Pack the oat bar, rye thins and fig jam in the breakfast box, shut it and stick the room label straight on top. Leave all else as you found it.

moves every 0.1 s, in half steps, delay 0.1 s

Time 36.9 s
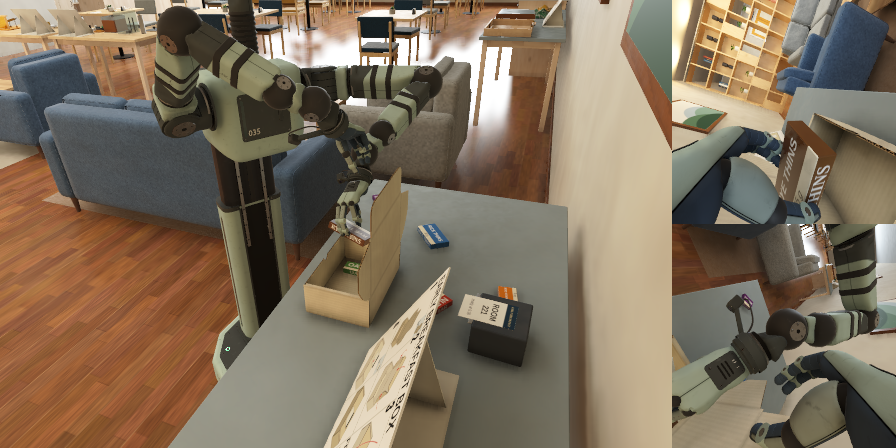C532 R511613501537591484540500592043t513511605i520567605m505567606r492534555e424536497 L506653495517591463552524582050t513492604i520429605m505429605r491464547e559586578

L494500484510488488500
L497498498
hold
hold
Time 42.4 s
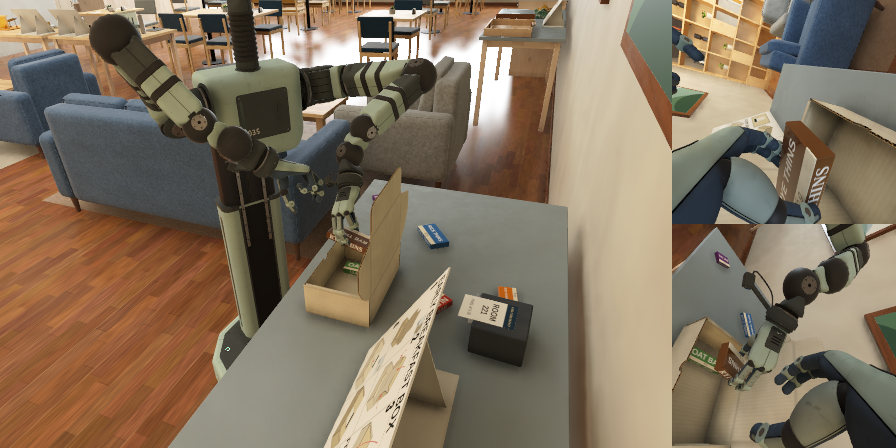C532 R477624475529594481584485553043t513511605i520567605m505567606r492534555e395537489 L505653490529592474546511588050t513493604i520430605m506430605r491464547e552578563

R408538437498556511500 L501500496506496494500
R407540438495558511500 L498502492507494493500e483496472
R405542437491558511500 L498504492507494493500
R408544439488556511500 L499504494507494493500
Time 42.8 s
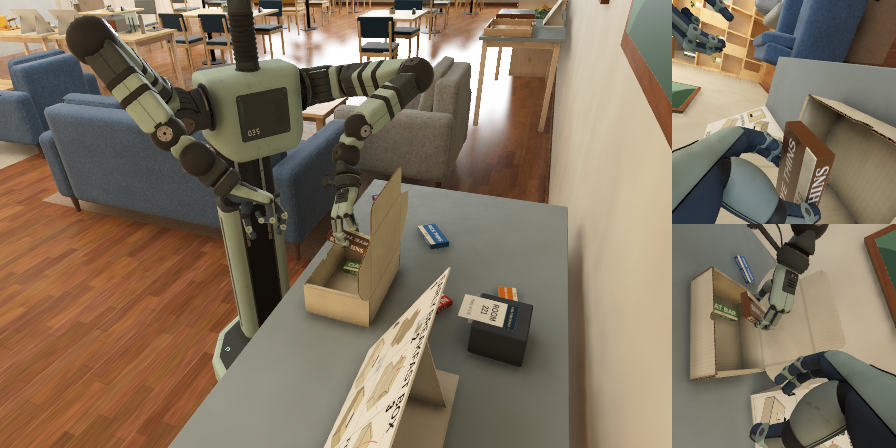C532 R456633460511595470599493514043t513511605i520567605m505567606r492534555e383538490 L505654489533592479543505590050t513492604i520429605m506430605r491464547e550577558

R410542443488554511500 L501500496506494494500
R420538450487548508500 L501500498502496497500t502481498
R439530462488536507500 L500500500501498498500
R461518476492524504500
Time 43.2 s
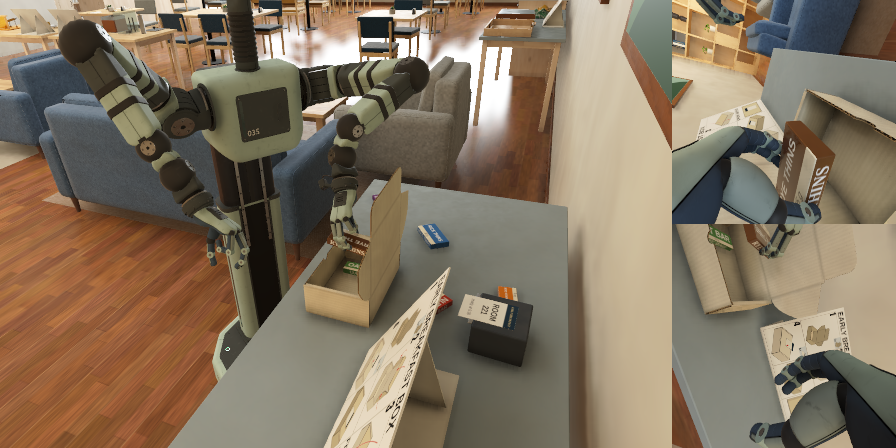C532 R436643447490592461597499474043t513511605i520567605m505567606r492534555e380540489 L505654487537591484540500592050t514493605i520429605m506430605r491464547e546575553

R481506490495512504500
hold
hold
hold
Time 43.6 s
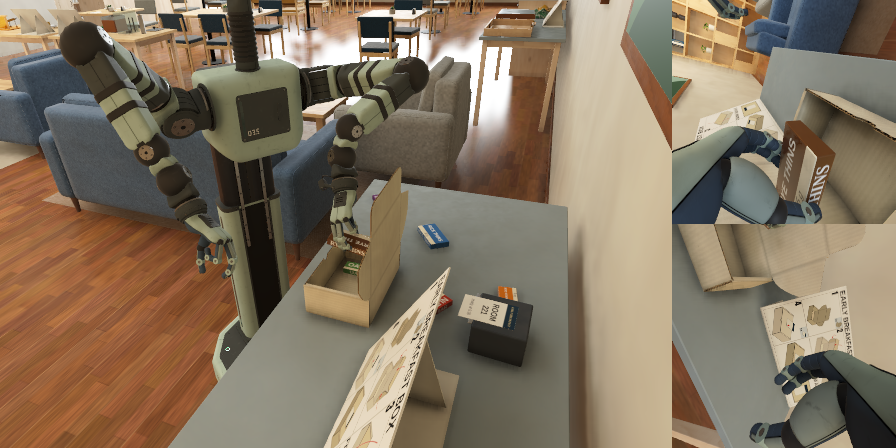C532 R433643445487591460595500469043t513511605i520567605m505567606r492534555e380540489 L505654487537591484540500592050t514493605i520429605m506430605r491464547e546575553

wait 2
R502500504 L502498504
hold
L502498504
hold
